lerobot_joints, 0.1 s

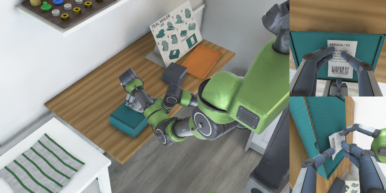R joints -34 7 102 -7 -92 23, 575 40 989, 84 14 -53, 52 9 85, 17, tips 0 -17 144, 12 18 146, -12 18 147. L joints -11 30 75 32 -87 109, 655 61 973, 9 8 -99, 12 -99 -7, 17, tips 0 16 146, 12 -16 147, -12 -20 149. Torso joints 716. Base. Camera -238 852 2221, 50 -49 -71, -70 -71 0
{"right_j1.pos": -34.1, "right_j2.pos": 6.8, "right_j3.pos": 102.3, "right_j4.pos": -7.3, "right_j5.pos": -92.5, "right_j6.pos": 23.0, "right_grip.pos": 14, "right_thumb_x.pos": 0.0, "right_thumb_y.pos": -16.6, "right_thumb_z.pos": 144.4, "right_index_x.pos": 11.5, "right_index_y.pos": 17.5, "right_index_z.pos": 146.2, "right_middle_x.pos": -11.5, "right_middle_y.pos": 18.2, "right_middle_z.pos": 146.8, "left_j1.pos": -11.3, "left_j2.pos": 29.6, "left_j3.pos": 74.8, "left_j4.pos": 32.2, "left_j5.pos": -87.5, "left_j6.pos": 109.2, "left_grip.pos": 13, "left_thumb_x.pos": 0.0, "left_thumb_y.pos": 16.1, "left_thumb_z.pos": 145.8, "left_index_x.pos": 11.5, "left_index_y.pos": -15.5, "left_index_z.pos": 146.6, "left_middle_x.pos": -11.5, "left_middle_y.pos": -19.6, "left_middle_z.pos": 148.5, "t1.pos": 716.0, "forward.pos": 0.0, "left.pos": 0.0, "turn_left.pos": 0.0}

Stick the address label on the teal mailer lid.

{"right_j1.pos": -34.3, "right_j2.pos": 6.5, "right_j3.pos": 103.5, "right_j4.pos": -7.1, "right_j5.pos": -94.5, "right_j6.pos": 23.0, "right_grip.pos": 15, "right_thumb_x.pos": 0.0, "right_thumb_y.pos": -18.5, "right_thumb_z.pos": 145.7, "right_index_x.pos": 11.5, "right_index_y.pos": 17.6, "right_index_z.pos": 146.1, "right_middle_x.pos": -11.5, "right_middle_y.pos": 18.3, "right_middle_z.pos": 146.9, "left_j1.pos": -11.5, "left_j2.pos": 29.4, "left_j3.pos": 72.7, "left_j4.pos": 31.8, "left_j5.pos": -86.0, "left_j6.pos": 108.4, "left_grip.pos": 31, "left_thumb_x.pos": 0.0, "left_thumb_y.pos": 37.2, "left_thumb_z.pos": 150.7, "left_index_x.pos": 11.5, "left_index_y.pos": -15.6, "left_index_z.pos": 146.2, "left_middle_x.pos": -11.5, "left_middle_y.pos": -22.6, "left_middle_z.pos": 149.5, "t1.pos": 714.9, "forward.pos": -0.1, "left.pos": 0.0, "turn_left.pos": 0.0}
